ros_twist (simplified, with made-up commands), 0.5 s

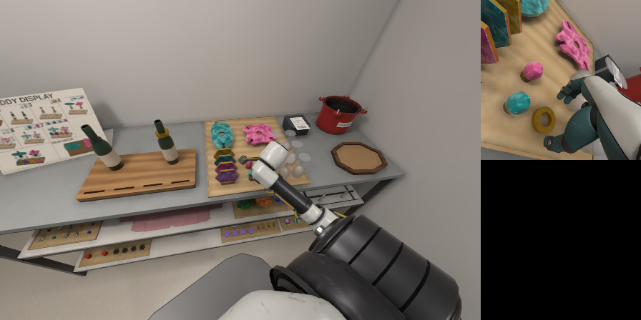R 384 -422 63, -10 -14 -99, 83 -56 0, 66, tips 15 6 125, 24 87 125, 6 87 125, -10 40 66, -22 39 59. Base. Head -35 45. Camera 82 -51 622, 54 -40 -74, -57 -82 3

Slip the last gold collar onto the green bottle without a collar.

twist: {linear: {x: 0.001, y: 0.000, z: -0.002}, angular: {x: 0.00, y: 0.00, z: 0.00}}
gripper: {position: 0.066}
thumb: {thumb_x: 0.000, thumb_y: 0.000, thumb_z: 0.000}
index: {index_x: 0.000, index_y: 0.000, index_z: 0.000}
middle: {middle_x: 0.000, middle_y: 0.000, middle_z: 0.000}
ring: {ring_x: 0.000, ring_y: 0.000, ring_z: 0.000}
little: {little_x: 0.000, little_y: 0.000, little_z: 0.000}
cmd_vel: {linear: {x: 0.000, y: 0.000}, angular: {z: 0.000}}
head: {pan: 0.00, tilt: 0.00}
